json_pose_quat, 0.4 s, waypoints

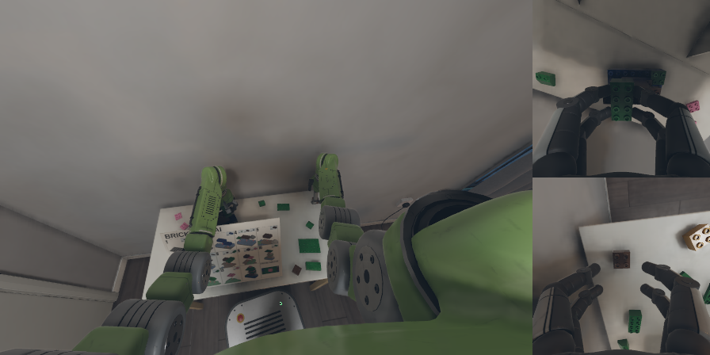R 519 -407 65, 0 0 -100, -97 23 0, 58, tips 18 -37 147, 18 37 147, -18 37 146, -18 -37 146. L 542 41 113, 0 0 -100, -22 98 0, 25, tips 18 21 145, 18 -20 146, -18 -19 146, -18 21 146. Base. Camera 105 -23 911, 57 -17 -81, -29 -96 0
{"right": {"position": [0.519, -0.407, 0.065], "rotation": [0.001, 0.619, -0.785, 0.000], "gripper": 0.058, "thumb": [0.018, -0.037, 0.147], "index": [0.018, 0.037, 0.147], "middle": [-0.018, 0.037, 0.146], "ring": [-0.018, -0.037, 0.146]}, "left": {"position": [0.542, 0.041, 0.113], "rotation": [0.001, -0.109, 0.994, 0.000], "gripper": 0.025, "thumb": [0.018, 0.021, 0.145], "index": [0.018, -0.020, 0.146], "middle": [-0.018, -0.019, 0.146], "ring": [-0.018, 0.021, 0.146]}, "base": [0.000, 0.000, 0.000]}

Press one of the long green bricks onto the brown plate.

{"right": {"position": [0.518, -0.407, 0.066], "ring": [-0.018, -0.037, 0.147]}, "left": {"position": [0.539, 0.042, 0.102], "gripper": 0.010, "thumb": [0.018, -0.007, 0.132], "index": [0.018, 0.020, 0.123], "middle": [-0.018, 0.020, 0.123], "ring": [-0.018, -0.019, 0.123]}}
